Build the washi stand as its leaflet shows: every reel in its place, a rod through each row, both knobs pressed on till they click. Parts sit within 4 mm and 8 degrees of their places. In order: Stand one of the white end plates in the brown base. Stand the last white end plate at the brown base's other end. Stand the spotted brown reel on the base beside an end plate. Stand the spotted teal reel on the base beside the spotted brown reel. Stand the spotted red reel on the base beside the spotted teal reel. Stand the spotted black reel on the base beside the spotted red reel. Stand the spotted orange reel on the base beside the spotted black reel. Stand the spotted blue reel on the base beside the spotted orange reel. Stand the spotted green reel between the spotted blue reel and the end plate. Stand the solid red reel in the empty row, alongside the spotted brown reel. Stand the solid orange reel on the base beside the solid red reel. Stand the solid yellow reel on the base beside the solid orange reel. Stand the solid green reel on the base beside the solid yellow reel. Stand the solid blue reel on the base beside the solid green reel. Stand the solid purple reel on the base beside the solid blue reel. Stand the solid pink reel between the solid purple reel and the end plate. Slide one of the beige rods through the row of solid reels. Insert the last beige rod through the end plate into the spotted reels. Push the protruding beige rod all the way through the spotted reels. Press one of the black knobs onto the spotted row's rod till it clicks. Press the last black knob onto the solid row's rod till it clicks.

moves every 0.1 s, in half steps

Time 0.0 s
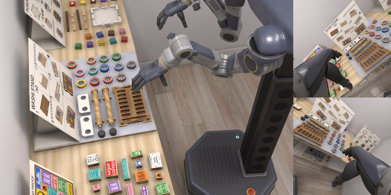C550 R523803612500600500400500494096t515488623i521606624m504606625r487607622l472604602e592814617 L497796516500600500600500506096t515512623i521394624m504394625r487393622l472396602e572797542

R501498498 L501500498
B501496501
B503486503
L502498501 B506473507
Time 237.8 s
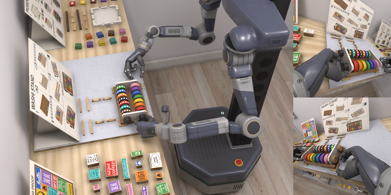C550 R480857585516557420402500480030t515524624i524570625m507569625r490540566l479539560e569851654 L488856520486554583597492522015t516473624i516432625m507456563r490459557l479460552e598837496

L500498500t500501500i500499500r501501501
L502498504t500502500i500498500
L500498506t500503500i500497500
L500498506t500504500i500496500
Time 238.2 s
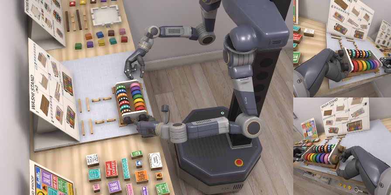C550 R480857585516557420402500480030t515524624i524570625m507569625r490540566l479539560e569851654 L488856520485554583597492523018t516476625i516430625m507456564r491460558l479460552e598837496

Lt500509500i500492500m500501504r499501502l500500503
Lt499508500m500500506r499499505l500501503
Lm500501507r499500505l499499504
Lm500500506r500501503l500501504
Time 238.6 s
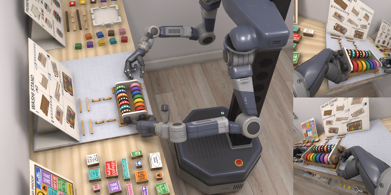C550 R480857585516557420402500480030t515524624i524570625m507569625r490540566l479539560e569851654 L488856521485554583597492522030t515484625i516422625m507457570r490459562l478460555e598837496

Lr500501503l501501504
Lr500500502
Lm500499501r500500502
R502498504t500495500i500504500m500505500 Lt500504500i500496500r500499502l500500501
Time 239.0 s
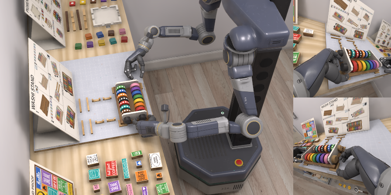C550 R480857585516557420402500480030t515524624i524570625m507569625r490540566l479539560e569851654 L488856521485554583597492522031t515485625i516422625m507457574r490460565l479461559e598837496

R501492511t500487500i500513500m500513500 L503496497t500511500i500489500
R497482521502500501500t500481500i500519500m500519500 L504494493t500510500
R487462534509500502500e461488557 L505488488
R478442544520500504500e431474589 L506482484
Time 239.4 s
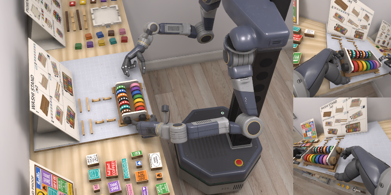C550 R478853589515560421402500481065t515507625i524587625m507587625r490540566l479539560e565850659 L488855519485554583597492522047t515495625i515411625m507456574r490460566l478461560e598837496

R468428543537500506500 L504478483
R459418536547500509500 L504474477498500499500e500480476
R458418527547500509500 L504458461489502498500e499464459
R465430522540500508500 L503440447476502497500e493450444
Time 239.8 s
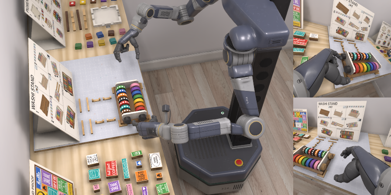C550 R470837598511583445402500480070t515504624i524589625m507589625r490540566l479539560e538836678 L489849513486557581597492522048t515496625i515411625m507456574r490460566l478461560e598832490

R476452516529500506500 L498432445460504497500e485432432
R486470509517500504500 L493430447449506498500e479418429
R495484506509500502500 L492434454447506497500e477418438
L492444461454504498500e478426452
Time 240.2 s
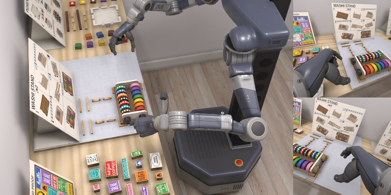C550 R465829601508591458402500480070t515504624i524589625m507589625r490540566l479539560e527826681 L488835499490582557598497521048t515496625i515411625m507456574r490460566l478461560e594815475

L494460473467502498500
L499474483479500500500
L501488493
L501496498497500500500
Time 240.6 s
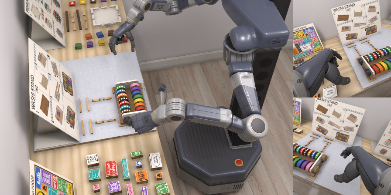C550 R465830601509591458402500480070t515504624i524589625m507589625r490540566l479539560e527826681 L487829494491591541598500520048t515496625i515411625m507456574r490460566l478461560e592807471

hold
hold
hold
hold
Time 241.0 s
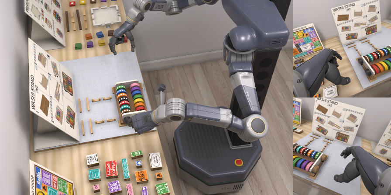C550 R465830601509591458402500480070t515504624i524589625m507589625r490540566l479539560e527826681 L487830494491591541598500520048t515496625i515411625m507456574r490460566l478461560e592807471

hold
hold
hold
hold
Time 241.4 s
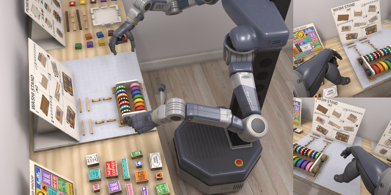C550 R465830601509591458402500480070t515504624i524589625m507589625r490540566l479539560e527826681 L487830494491591541598500520048t515496625i515411625m507456574r490460566l478461560e592807471

done
